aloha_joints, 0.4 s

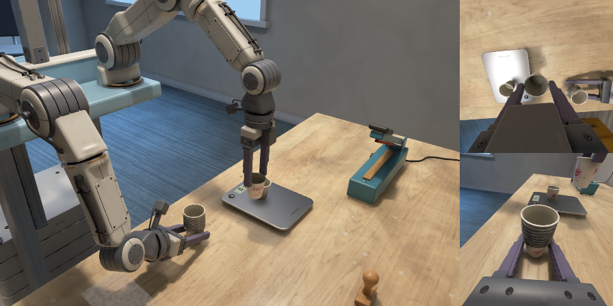R joints 0 82 78 76 68 22, 724 35 26, -8 90 -42, 100 9 0, 46. L joints -3 51 78 0 52 3, 808 160 162, 0 0 -100, 0 -100 0, 53. Torso joints 857. Camera 1216 -461 632, -54 69 -48, 78 63 2
[-0.049, 0.884, 1.354, -0.006, 0.899, 0.053, 0.67, -0.002, 1.423, 1.367, 1.332, 1.192, 0.380, 0.57, 0.857]

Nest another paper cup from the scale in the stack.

[-0.252, 0.753, 1.600, 0.004, 0.788, 0.249, 0.65, -0.002, 1.422, 1.368, 1.332, 1.191, 0.380, 0.56, 0.857]
